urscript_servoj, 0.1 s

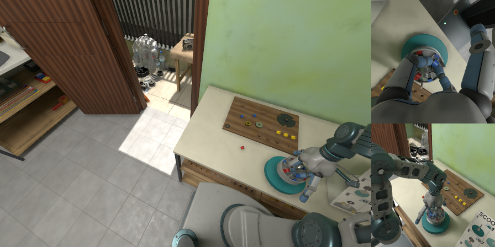R joints 75 -72 4 130 2 55 -96, 350 -177 924, -15 -1 -99, -4 100 0, 10, tips 0 -14 158, 107 0 150, 0 15 158, -107 0 151. Torso joints 582. Base. Camera 5 192 1543, 51 23 -83, 41 -91 0
servoj([1.3024, -1.2583, 0.0648, 2.2642, 0.0287, 0.9638, -1.6725])
rq_move(239)
set_thumb([0.000, -0.014, 0.158])
set_index([0.107, 0.000, 0.150])
set_middle([0.000, 0.015, 0.158])
set_ring([-0.107, 0.000, 0.151])
set_torso([0.582])
set_base([0.000, 0.000, 0.0000])

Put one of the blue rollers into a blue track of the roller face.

servoj([1.3018, -1.2572, 0.0728, 2.2678, 0.0283, 0.9523, -1.6723])
rq_move(255)
set_thumb([0.000, -0.010, 0.156])
set_middle([0.000, 0.007, 0.154])
set_base([0.000, 0.000, -0.0002])
